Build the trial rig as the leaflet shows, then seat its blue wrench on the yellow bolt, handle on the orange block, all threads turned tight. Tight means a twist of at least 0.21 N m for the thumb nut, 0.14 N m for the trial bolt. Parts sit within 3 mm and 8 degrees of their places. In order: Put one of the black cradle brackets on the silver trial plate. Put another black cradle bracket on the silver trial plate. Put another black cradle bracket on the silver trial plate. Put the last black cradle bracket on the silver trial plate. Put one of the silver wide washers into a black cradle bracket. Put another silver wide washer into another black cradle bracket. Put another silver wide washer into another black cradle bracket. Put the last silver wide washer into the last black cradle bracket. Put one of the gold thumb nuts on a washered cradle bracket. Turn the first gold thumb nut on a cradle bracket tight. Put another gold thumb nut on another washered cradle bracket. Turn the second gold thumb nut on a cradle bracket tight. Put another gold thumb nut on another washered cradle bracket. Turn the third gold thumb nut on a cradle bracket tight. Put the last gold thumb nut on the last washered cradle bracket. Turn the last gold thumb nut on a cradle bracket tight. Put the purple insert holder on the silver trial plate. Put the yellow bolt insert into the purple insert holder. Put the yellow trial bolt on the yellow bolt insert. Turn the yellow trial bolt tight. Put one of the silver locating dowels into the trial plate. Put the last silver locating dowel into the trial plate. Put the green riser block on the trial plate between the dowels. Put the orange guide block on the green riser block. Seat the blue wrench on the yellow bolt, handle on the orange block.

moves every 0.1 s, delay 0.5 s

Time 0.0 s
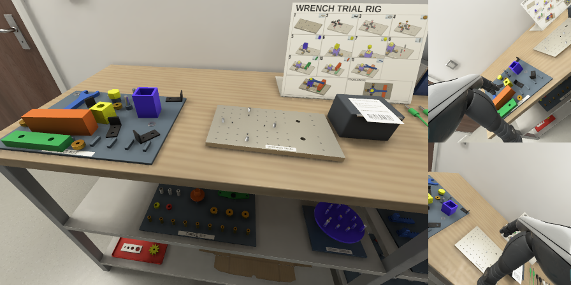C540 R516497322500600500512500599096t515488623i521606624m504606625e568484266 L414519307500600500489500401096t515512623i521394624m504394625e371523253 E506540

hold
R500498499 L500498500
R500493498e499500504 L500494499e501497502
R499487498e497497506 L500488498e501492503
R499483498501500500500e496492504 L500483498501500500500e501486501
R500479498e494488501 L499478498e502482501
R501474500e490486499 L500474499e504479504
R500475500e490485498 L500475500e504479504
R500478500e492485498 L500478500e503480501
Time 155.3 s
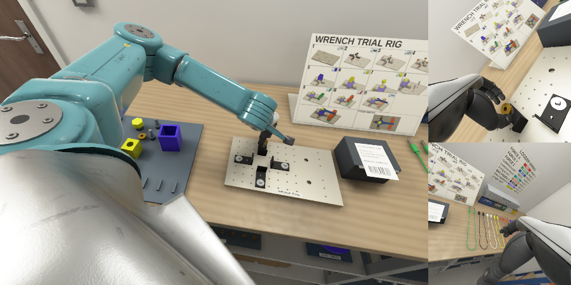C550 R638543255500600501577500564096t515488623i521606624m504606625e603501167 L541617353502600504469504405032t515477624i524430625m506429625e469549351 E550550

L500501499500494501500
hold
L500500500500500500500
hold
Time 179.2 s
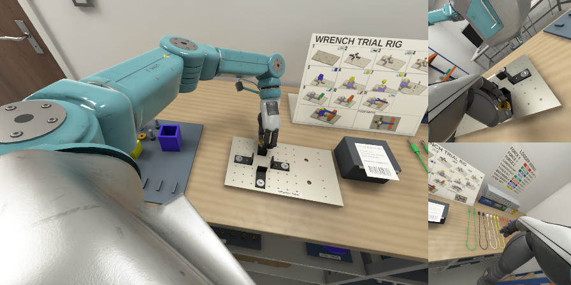C550 R638544255500600501577500564096t515488623i521606624m504606625e603501167 L541620353501600496484505599019t519471625i524435625m506438625e482552348 E550550

L499494500500469500500t498504499i501497500m500495500
L499495500500455500500t497503500e450489507
L499497500500450500500t497500500e450487504
L499498500500453500500
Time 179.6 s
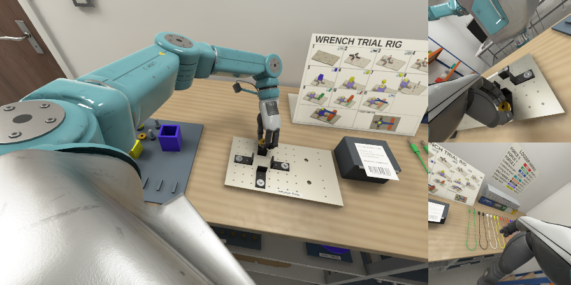C550 R638544255500600501577500564096t515488623i521606624m504606625e603501167 L541619353501600496473505596025t519475625i523433625m506435625e479551349 E550550

L500499500500460499500m500499500
L500500500500466499500
L500502500500473499500e492485500
L500504499499478499500
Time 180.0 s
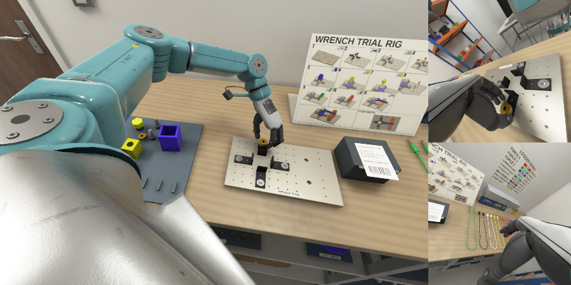C550 R638544255500600501577500564096t515488623i521606624m504606625e603501167 L541618353503600498425504566033t516478624i524430625m506430625e461546352 E550550

L500506499499484500500
L500506500500489500500
L500503500500494500500
L500501500
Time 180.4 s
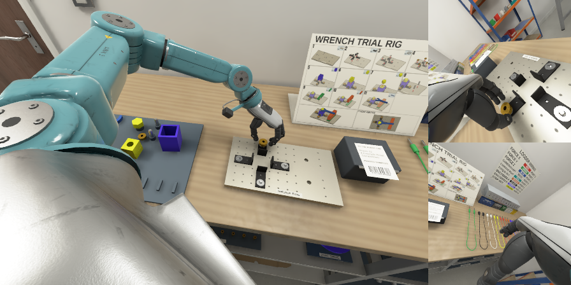C550 R638544255500600501577500564096t515488623i521606624m504606625e603501167 L541618353504600500402504521033t516477624i524430625m506430625e452541351 E550550

hold
hold
L500500500500502500500t500495500i500506500m500505500
L500500500500503500500t500490500i500511500m500510500
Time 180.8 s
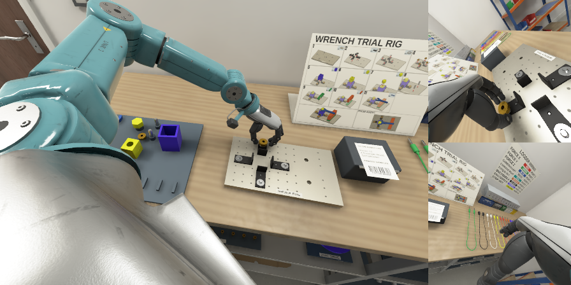C550 R638543255500600501577500564096t515488623i521606624m504606625e603501167 L541620353505600500400505504033t515477624i524430625m506429625e452538351 E550550

L500500500500503500500t500489500i500505500m500510500
L500500500500504500500t500502500i500506500m500504500
L500500500500504500500t500493498i499505499m500502499
L500500500500503500500t502478492i498512496m500509495
L500500500500504500500t503464485i497517493m499515492
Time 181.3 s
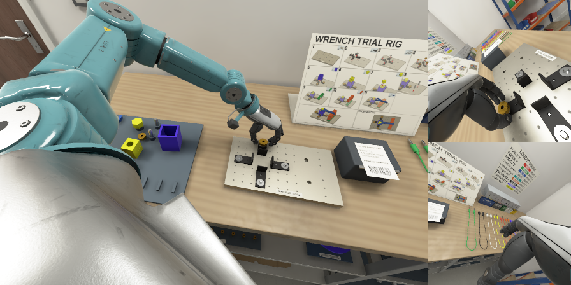C550 R638543255500600501577500564096t515488623i521606624m504606625e603501167 L541620353505600500400505505028t516475624i524433626m506432625e452538351 E550550

L500500500500505500500t504462483i497519492m499517492
L500500500500508500500t504462483i497520492m499517492
L500500500500513500500
L500500500500521500500t503464484
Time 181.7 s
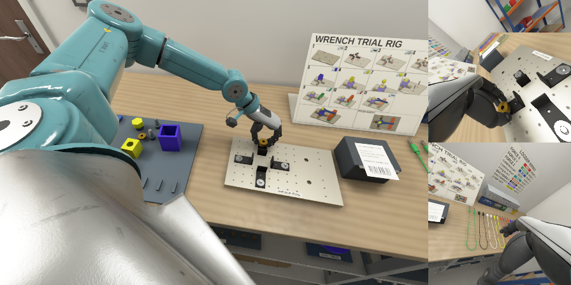C550 R638543255500600501577500564096t515488623i521606624m504606625e603501167 L541620353505600500401505510021t516473624i524438626m506437625e452539351 E550550

L500500500500527500500t501465484i495519492m501515493
L500499500500528500500t499468486i495518493m501513494
L501499499500524499500t497470487i495517493
L500499499500514499500t495472489m500512495
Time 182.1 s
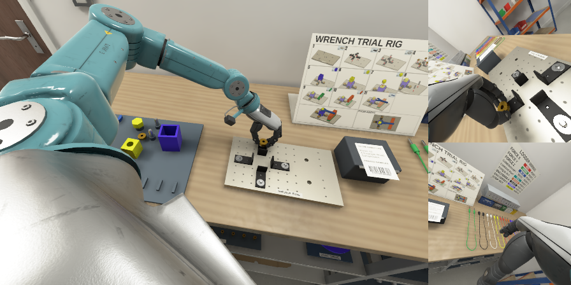C550 R638543255500600501577500564096t515488623i521606624m504606625e603501167 L541620353505600499402505520017t517471624i525439625m505438624e452542351 E550550

Li497517494
Lt494472489i498516494
Lt493472489
Lt493473489i498515494
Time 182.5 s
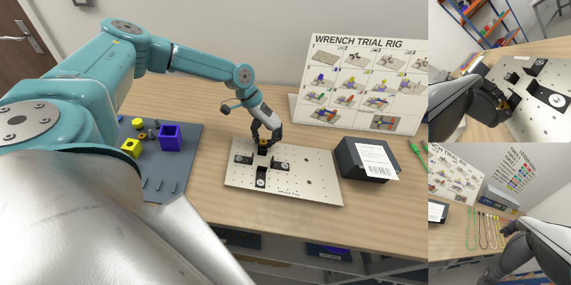C550 R638543255500600501577500564096t515488623i521606624m504606625e603501167 L541620353504600497416505553017t521470624i524438626m505438624e458547351 E550550

L501500501500501500500
L501500501500504500500t492473490i498514495
L501499501500511500500
L501499501500512500500
Lt491473489
L501500500t490474489
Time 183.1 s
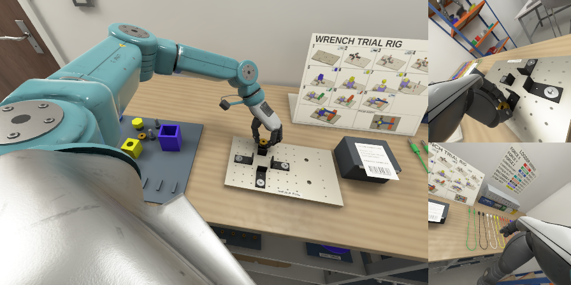C550 R638543255500600501577500564096t515488623i521606624m504606625e603501167 L541620353504600497420505560017t521470624i524439625m505438625e459548352 E550550

hold
Lt489475490m501512495
Li498513495
Lt488474489
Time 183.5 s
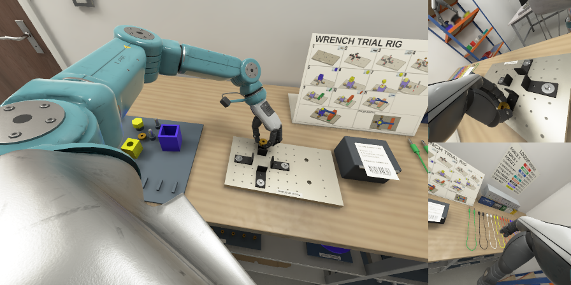C550 R638543255500600501577500564096t515488623i521606624m504606625e603501167 L541620353504600496428505569017t521470624i524439625m505438625e461549351 E550550

L501500501500500500500t494487496i499506498m500506497
L501500501500497500500t501500500i499500500m499500500
L501500501501494500500t501501500i499499500m499500500
L501500501501493500500t500501500i499498500m500499500
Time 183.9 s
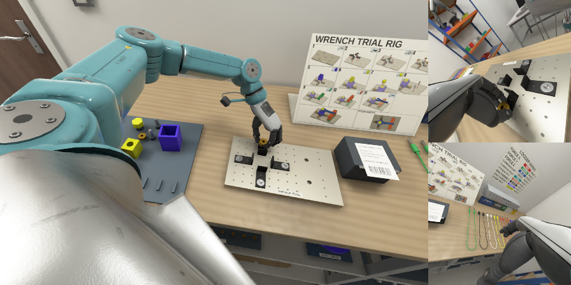C550 R638543255500600501577500564096t515488623i521606624m504606625e603501167 L541620353504600496428505569017t520470624i524439625m506438625e461549351 E550550

L500500500500494500500t499501500i500498500m500498500
L500500500500496500500t499502500i500498500m500497500
L500500501500498500500t496506500i500491500m500493500e499496500
Lt494506500i500492500m501494500
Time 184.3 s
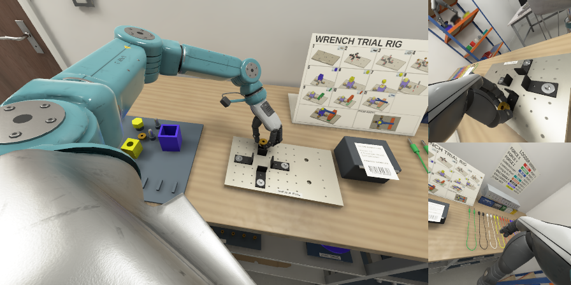C550 R638543255500600501577500564096t515488623i521606624m504606625e603501167 L541620353504600497424505565020t522472624i525438625m505437625e460548351 E550550

L500500500t495503500i499495500
hold
Lt499499500
L500494500t499500500i500499500m500498500
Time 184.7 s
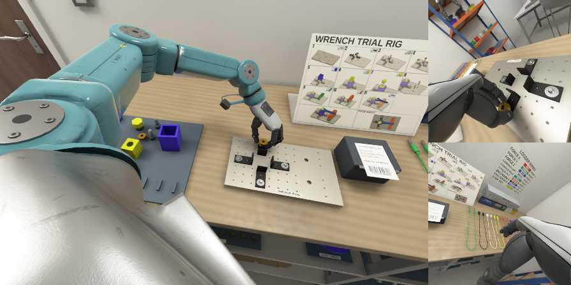C550 R638543255500600501577500564096t515488623i521606624m504606625e603501167 L541620353504600497420505560027t520475624i524434626m505433625e459547351 E550550

L500483500
L495469503500499500500m500499500
L487458509500497500500
L475461518500495500500
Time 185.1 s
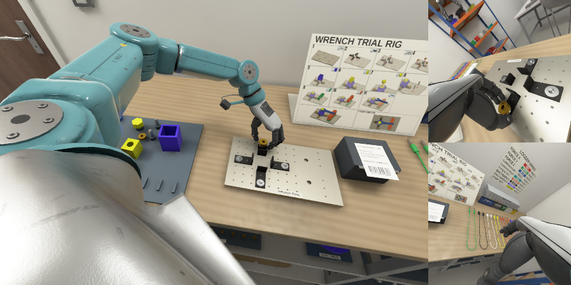C550 R638544255500600501577500564096t515488623i521606624m504606625e603501167 L541620353504600497420505560034t516478624i524429626m506429625e459547352 E550550

L462474528500493500500e466488495
L452488535499491500500e463494492
L448495537499489500500e463498490
L446499536500487501500
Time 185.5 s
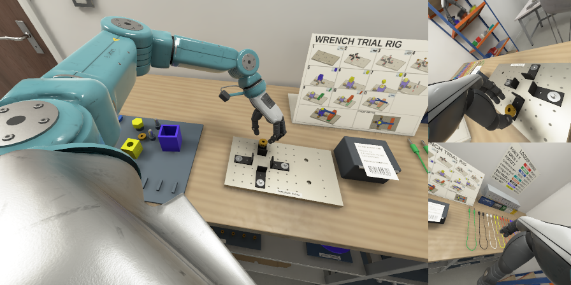C550 R638544255500600501577500564096t515488623i521606624m504606625e603501167 L539608355504600498419505559036t515478624i524428626m506428625e454543352 E550550

L445500534500485501500
L444500532500483501500
L443500530500481500500
L442500526500477500500
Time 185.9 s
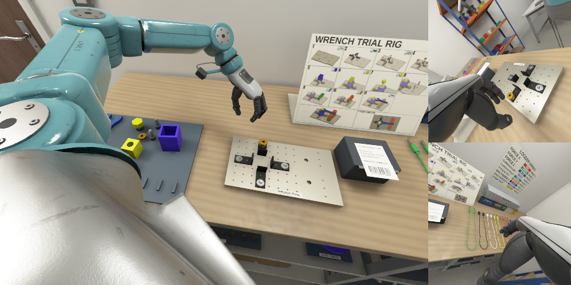C550 R638544255500600501577500564096t515488623i521606624m504606625e603501167 L520601368505600498412506548036t515478624i524428626m506428625e438540348 E550550

L441501522500472501500
L442500517500469501500
L445500512501468500500e463501468
L449500506501467500500
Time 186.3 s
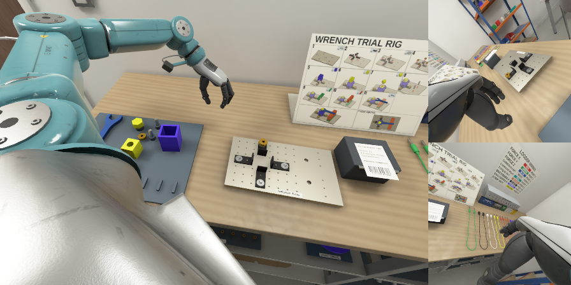C550 R638544255500600501577500564096t515488623i521606624m504606625e603501167 L496600382505600499403505525036t515478624i524428626m506428625e423540342 E550550

L454500502500467500500
L457500498500467501500
L460500495500467501500
L465500493500468500500e484483471
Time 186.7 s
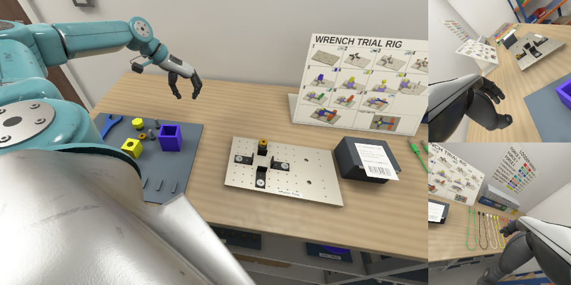C550 R638544255500600501577500564096t515488623i521606624m504606625e603501167 L471600390505600501402505481036t515478624i524428626m506428625e408539329 E550550

L469500492500470500500e488482475
L472500491500471500500e491482478
L474500490500472500500
L475500490500472500500
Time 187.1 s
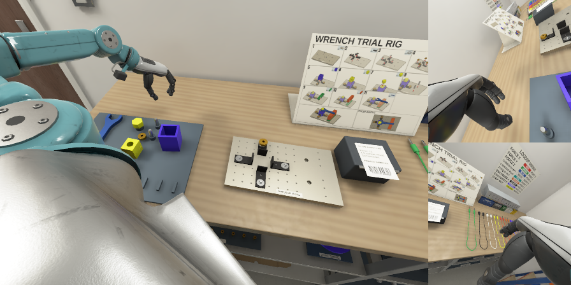C550 R638543255500600501577500564096t515488623i521606624m504606625e603501167 L452601389503600503423504437036t515478624i524428626m506428625e396535315 E550550

L475499489500472500500
L474499487500470500500e492510479
L472500485501468500500
L473500484501466500500
